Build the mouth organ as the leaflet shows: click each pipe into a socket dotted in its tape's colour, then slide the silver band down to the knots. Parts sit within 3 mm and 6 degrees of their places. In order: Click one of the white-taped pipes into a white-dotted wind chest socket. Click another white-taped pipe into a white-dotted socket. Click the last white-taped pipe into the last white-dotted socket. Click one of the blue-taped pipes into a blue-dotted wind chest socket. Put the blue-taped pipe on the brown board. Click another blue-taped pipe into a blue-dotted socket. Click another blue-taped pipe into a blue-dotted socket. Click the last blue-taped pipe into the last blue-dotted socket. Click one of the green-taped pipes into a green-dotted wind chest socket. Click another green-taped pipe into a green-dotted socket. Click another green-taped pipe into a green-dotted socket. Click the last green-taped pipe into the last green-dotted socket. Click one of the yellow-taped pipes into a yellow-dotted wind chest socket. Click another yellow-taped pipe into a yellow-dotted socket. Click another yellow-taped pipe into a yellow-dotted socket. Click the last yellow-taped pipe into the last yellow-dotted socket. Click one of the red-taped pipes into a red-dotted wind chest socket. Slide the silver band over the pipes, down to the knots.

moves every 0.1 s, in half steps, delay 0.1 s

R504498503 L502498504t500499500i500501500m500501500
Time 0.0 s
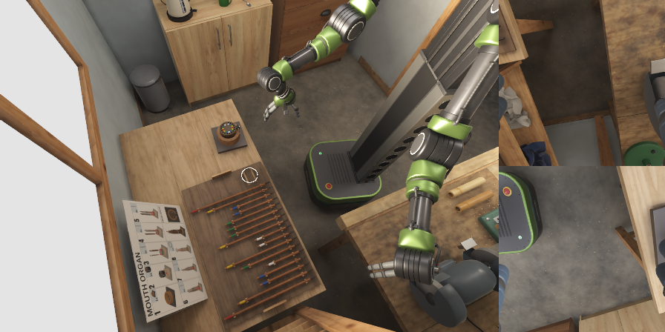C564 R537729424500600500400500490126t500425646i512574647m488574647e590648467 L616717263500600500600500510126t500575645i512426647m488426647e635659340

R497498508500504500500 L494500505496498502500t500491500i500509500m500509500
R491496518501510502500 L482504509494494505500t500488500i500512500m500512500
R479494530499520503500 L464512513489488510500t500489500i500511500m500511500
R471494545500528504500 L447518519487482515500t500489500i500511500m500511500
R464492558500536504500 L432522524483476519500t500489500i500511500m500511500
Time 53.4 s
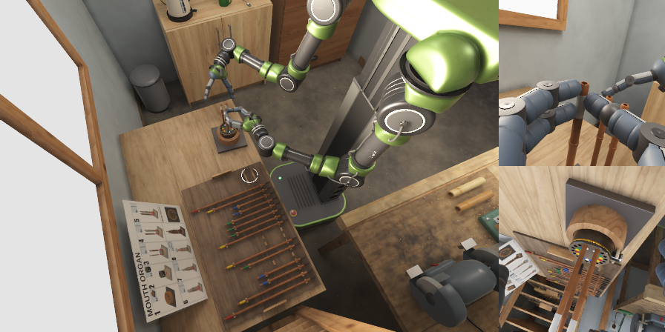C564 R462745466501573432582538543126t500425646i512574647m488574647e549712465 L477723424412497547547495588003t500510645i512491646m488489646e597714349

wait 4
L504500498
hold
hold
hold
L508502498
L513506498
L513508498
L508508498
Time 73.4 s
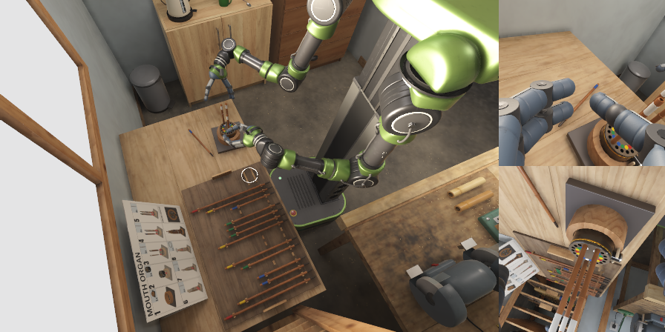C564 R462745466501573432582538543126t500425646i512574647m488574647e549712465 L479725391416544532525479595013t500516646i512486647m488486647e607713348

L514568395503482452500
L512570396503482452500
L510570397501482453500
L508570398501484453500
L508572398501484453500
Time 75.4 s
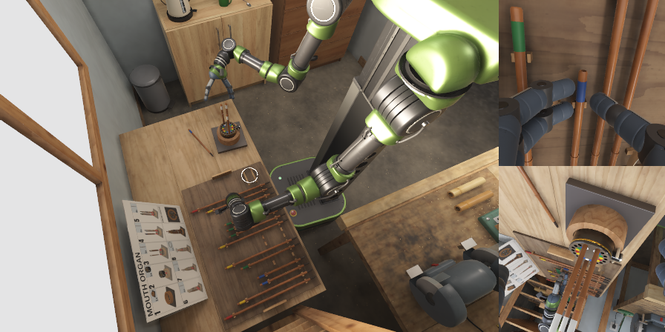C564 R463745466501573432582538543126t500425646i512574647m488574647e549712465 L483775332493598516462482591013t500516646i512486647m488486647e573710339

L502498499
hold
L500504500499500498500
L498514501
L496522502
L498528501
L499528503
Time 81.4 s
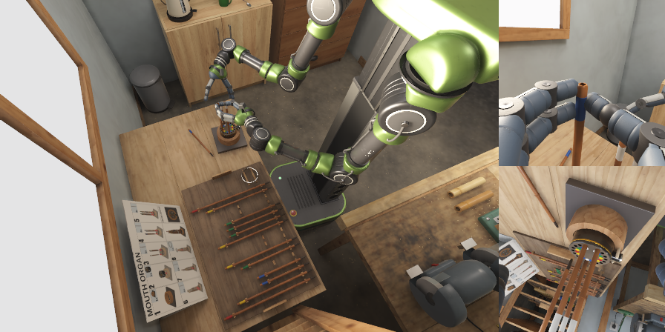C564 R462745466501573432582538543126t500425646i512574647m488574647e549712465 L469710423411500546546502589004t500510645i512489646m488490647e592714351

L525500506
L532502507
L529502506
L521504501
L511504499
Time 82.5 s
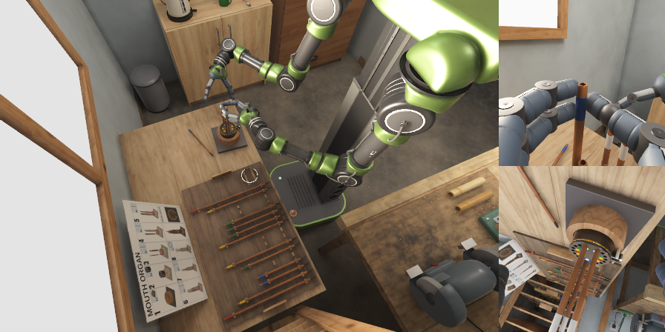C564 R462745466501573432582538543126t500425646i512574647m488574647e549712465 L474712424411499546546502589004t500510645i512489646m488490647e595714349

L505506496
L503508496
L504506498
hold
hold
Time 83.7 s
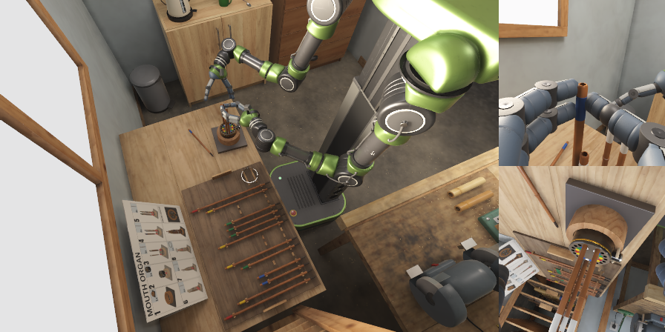C564 R462745466501573432582538543126t500425646i512574647m488574647e549712465 L474715423411500546546501589004t500510645i512489646m488490647e596714349

L499522498
L499516498
hold
hold
hold
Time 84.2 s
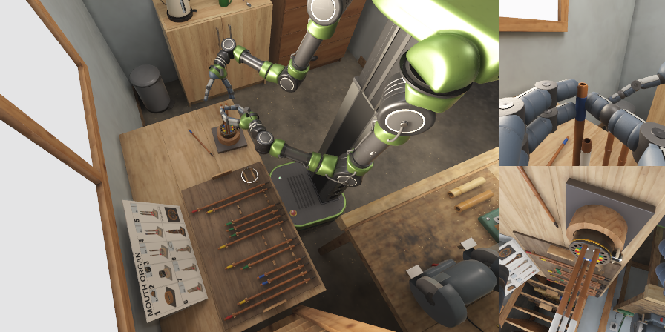C564 R462745466501573432582538543126t500425646i512574647m488574647e549712465 L474719424411500546546502589004t500510645i512489646m488490647e595714349

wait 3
Lt500491497i500510496m500510496
L504498498t500497499i500503499m500504499
Lt500501500i500499500m500499500
L503494501498500496500t500502500i500498500m500498500
L501478502493500486500t500503500i500497500m500497500
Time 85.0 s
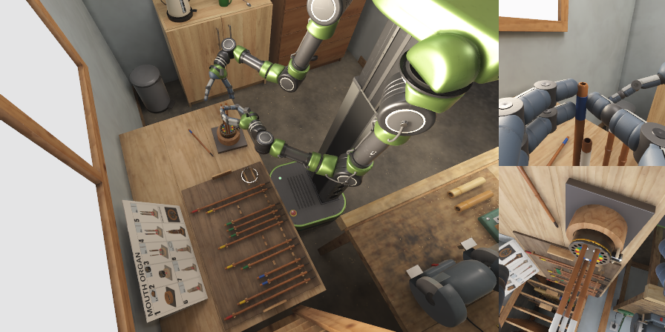C564 R462745466501573432582538543126t500425646i512574647m488574647e549712465 L474719423411500546546502589007t500512646i512488647m488489647e595714349

L499458503486500471500t500504500i500496500m500496500
L498442501483500461500t500505500i500496500m500495500
L498438501480500454500
L499446507479498452500
L504456513478498455500
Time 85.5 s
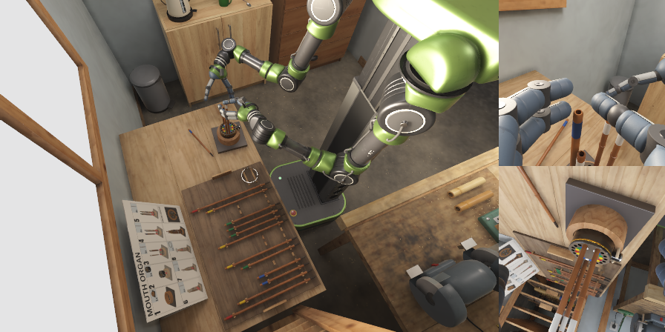C564 R462745466501573432582538543126t500425646i512574647m488574647e549712465 L473710425415527545547500588018t500518646i512483647m488483647e590714351

L509472518484498468500
L511486519
L511502514
L508512507
L505522502
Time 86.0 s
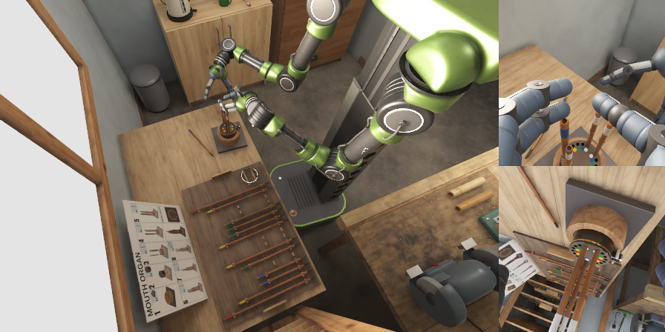C564 R462745466501573432582538543126t500425646i512574647m488574647e549712465 L474708428420542542546500589018t500518646i512483647m488483647e585713354

L504528498
L504528498
L504528498499500498500
Lm500499500
L502520499m500498501
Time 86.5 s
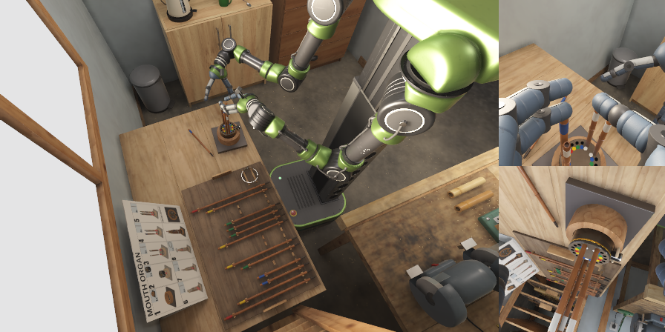C564 R463744466501573432582538543126t500425646i512574647m488574647e549712465 L475710428419541542546501589017t500518646i512483647m488485645e586713354

L502500499
L502482499m500496502
L502478499
L502480499
Lm500500501
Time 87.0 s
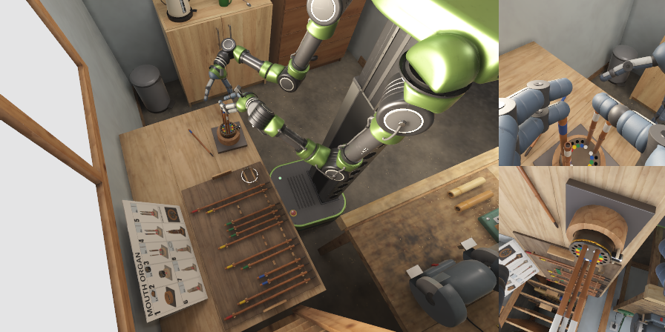C564 R462745466501573432582538543126t500425646i512574647m488574647e549712465 L474708428420543542546500589019t500518646i512483647m488482647e585713354

Lm500501500
hold
hold
hold
hold
hold
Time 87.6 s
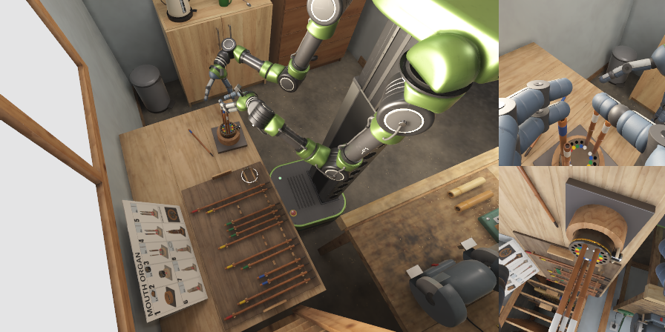C564 R462745466501573432582538543126t500425646i512574647m488574647e549712465 L475708428420543542546500589018t500518646i512483647m488483647e585713354

hold
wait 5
R497498499503500501500t500508500i500492500m500492500 L504496485500498500500t500498499i500502499m500503499
R491498500t500512500i500488500m500488500 L503498470497496499500t500493498i500505499m500506498
R482500500507500501500t500511500i500489500m500489500 L496504446494492496500t500497499i500502499m500503499
R474504497510500502500t500510499i500490499m500490499 L487512427489490492500t500493498i500505499m500505499
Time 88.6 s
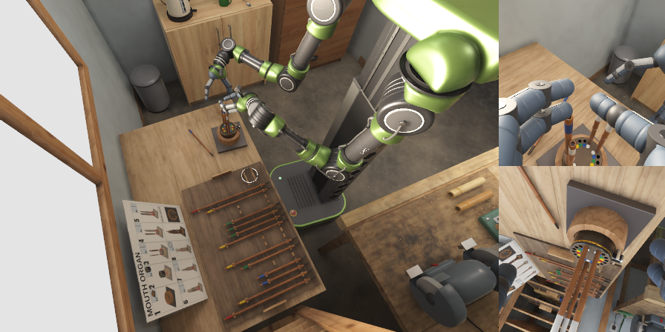C564 R461745466501574433582538543109t500436646i512563647m488563647e548712465 L474708424419544540544501590010t500514644i512486646m488487646e586713353

R469506495512498501500t500511500i500489500m500489500 L478522404488486488500t500500501i500501500m500501500
R464510491512498503500t500511500i500489500m500489500 L472530387487482486500t500503501i500499501m500498501
R462510490512498503500t500512500i500488500m500488500 L469538377486480485500t500504502m500497501
R463512487514500502500t500511498i500489497m500489497 L471540372483480484500
R464514484515500504500t500511493i500489492m500489492 L476542367485478483500
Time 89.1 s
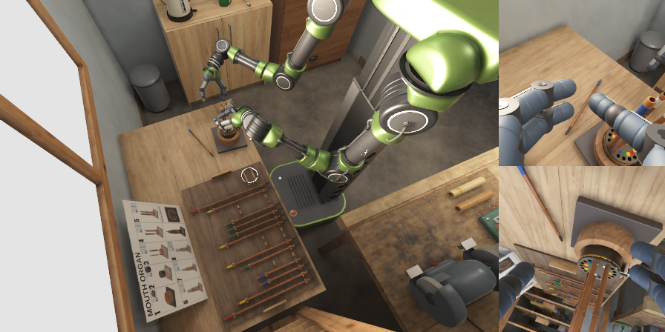C564 R453747465501580440581535547076t500453645i512546646m488546646e544711466 L468714402420554526535506594013t500515646i512486646m488486646e585713351

R465514484515500504500t500512487i500487486m500487486 L480542367485478483500
R467516483515500504500t500512486i500488487m500488487 L484544367486478480500
R469516482514500502500t500511490i500489491m500489491 L489544367486478480500
R468518480514498502500t500511495i500490496m500490496 L494544365488478479500
R468518480513498505500t500510499i500490499m500490499 L499544365488478479500
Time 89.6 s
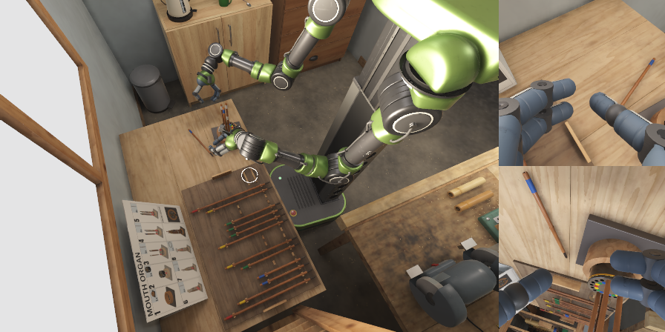C564 R446751462500586448580531551039t500471630i512527631m488527631e540710466 L465723375426566509522511597013t500516646i512486646m488486646e584713349

R468518480513498505500i500496500m500496500 L506544366490478478500
R468518480515500504500t500506498i500496499m500496499 L510544366490478478500
R470518479514500502500t500503500i500497500m500497500 L518544367491478478500
R470520479514500502500t500504500i500495500m500495500 L522542367491476478500
R470518479514500502500t500503499i500498500m500498500 L529542368493476477500
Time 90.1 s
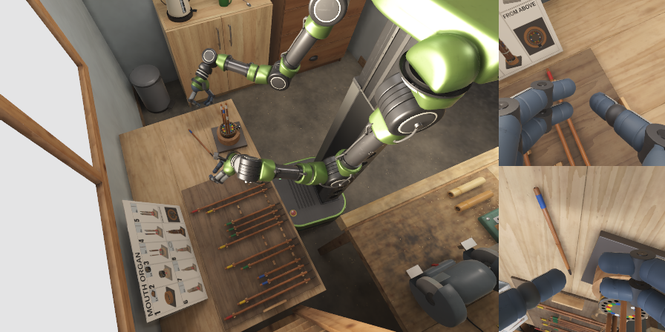C564 R439755458499590457579527555023t500480629i512520630m488520630e536709465 L466733348436577494509515598013t500516646i512486646m488486646e582713346

R470520479515500504500t500512493i500492496m500492496 L535544370493476477500
R472520478513498505500t500503498i500498499m500498499 L540544372495478476500
R472522478513498505500t500507497i500494498m500494498 L545544373497478475500
R472522478515498504500t500495504i500502502m500502502 L549542376498476477500
R472522478515500504500i500502502m500502502 L554542378499476476500
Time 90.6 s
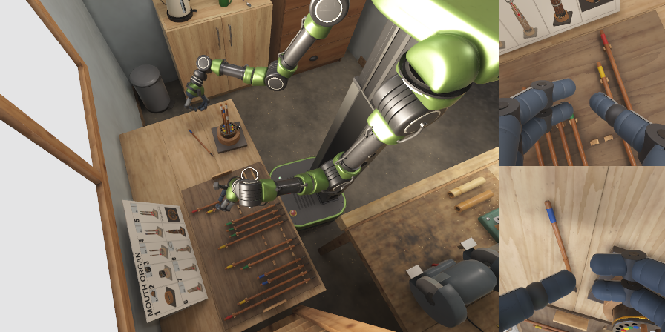C564 R433760454498594466578523558009t500487626i512514628m488514628e532707463 L474742321452586483496518598013t500516646i512486646m488485646e580712343

R472522478514500502500 L559542380499476476500
R473522477514500502500 L565542382500476473500
R474522479515498504500 L570542384503476474500
R474522479515498504500 L574542386503476474500
R474524479515498504500 L577544389503476474500
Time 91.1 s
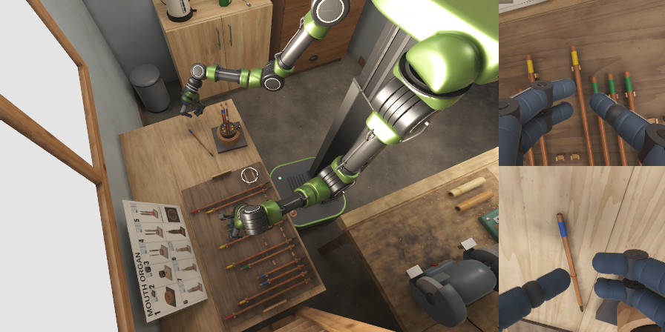C564 R427764450497597475578518560017t500482629i512517630m488517630e528706461 L485750299469592478485518597013t500516646i512486646m488486646e579712339

R476524478514500502500 L580546394505476473500
R477524480514500502500 L583546397507476474500
R477526480515500504500 L587548400507476474500
R478526482515498504500 L586554403510476475500
R481526483515498504500 L582558407510476475500
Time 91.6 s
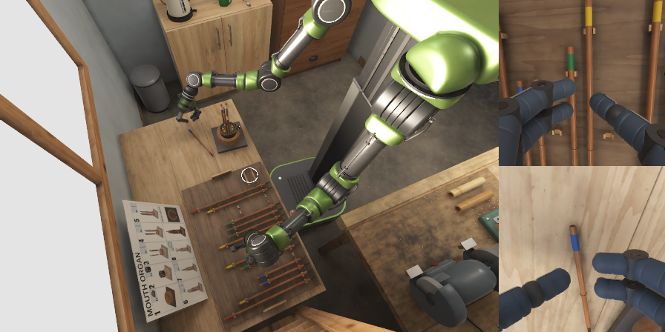C564 R421771446495599486577513563017t500482629i512517630m488517630e523704458 L504761276492597479471518594013t500516646i512486646m488485646e577710330

R485524487512498503500 L564562418509478478500
R490522489511500504500 L545562433506482481500
R494516492508500503500 L522554454
R498514496508500503500 L504544471501494493500
L496526487
